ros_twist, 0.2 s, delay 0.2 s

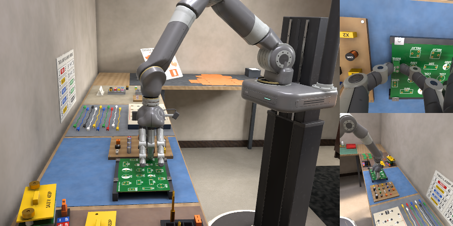R 619 9 47, 2 4 -100, 34 94 5, 9, tips 0 -17 176, 30 114 166, 0 15 178, -30 114 166. Base. Camera 1043 994 518, -43 -85 -29, -90 44 3

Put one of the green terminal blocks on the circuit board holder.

twist: {linear: {x: 0.001, y: 0.000, z: -0.011}, angular: {x: 0.00, y: 0.00, z: 0.00}}
gripper: {position: 0.000}
thumb: {thumb_x: 0.000, thumb_y: 0.000, thumb_z: 0.000}
index: {index_x: 0.000, index_y: 0.000, index_z: 0.000}
middle: {middle_x: 0.000, middle_y: 0.000, middle_z: 0.000}
ring: {ring_x: 0.000, ring_y: 0.000, ring_z: 0.000}
cmd_vel: {linear: {x: 0.000, y: 0.000}, angular: {z: 0.00}}
